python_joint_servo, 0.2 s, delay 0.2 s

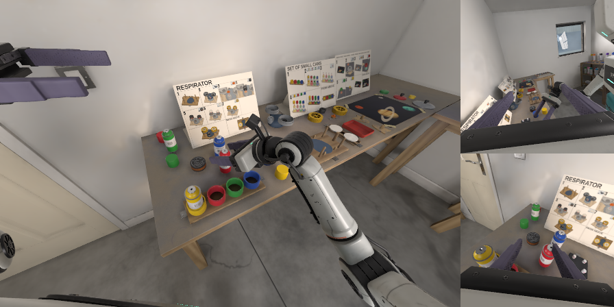R joints 32 8 -34 110 -143 75 -6, 521 72 163, 47 67 -57, 82 -57 0, 80. L joints 28 46 29 110 -58 87 -28, 404 269 451, 37 -93 -7, -93 -37 -2, 128. Torso joints 381. Base. Head 6 45. Camera 151 8 533, 71 7 -70, 10 -99 0
right.servo_j([0.566, 0.140, -0.596, 1.912, -2.489, 1.306, -0.103])
right.gripper.move(0.080)
left.servo_j([0.482, 0.809, 0.513, 1.928, -1.018, 1.523, -0.490])
left.gripper.move(0.128)
torso.move(0.381)
base.move(0.000, 0.000, 0.000)
head.move(0.102, 0.782)

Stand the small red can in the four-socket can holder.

right.servo_j([0.578, 0.150, -0.580, 1.783, -2.504, 1.210, -0.143])
